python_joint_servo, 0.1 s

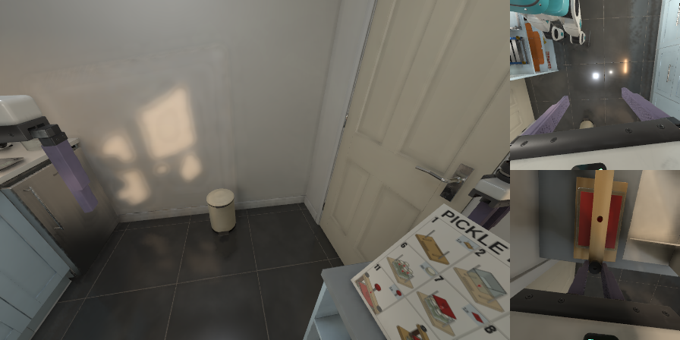R joints 87 63 -75 58 -98 100 163, 500 -559 145, 0 0 -100, -19 98 0, 29. L joints 148 66 -116 105 -61 111 -124, 361 356 331, 0 0 -100, -29 96 0, 128. Torso joints 395. Base. Camera 160 3 528, 86 3 -51, 3 -100 0
right.servo_j([1.514, 1.101, -1.302, 1.012, -1.708, 1.741, 2.845])
right.gripper.move(0.029)
left.servo_j([2.575, 1.154, -2.025, 1.834, -1.072, 1.930, -2.166])
left.gripper.move(0.128)
torso.move(0.395)
base.move(0.000, 0.000, 0.000)

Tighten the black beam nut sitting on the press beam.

right.servo_j([1.514, 1.101, -1.302, 1.013, -1.708, 1.741, 2.845])
right.gripper.move(0.039)
